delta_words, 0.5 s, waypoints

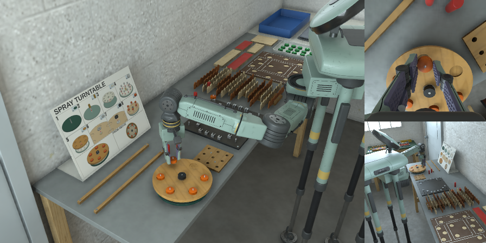R -43 907 1103, 1 100 1, 96 -1 29, 28. Base. Camera 992, 0 56 83, 100 1 0

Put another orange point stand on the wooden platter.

R left 2 down 11 near 5 tipaway 0 close 28
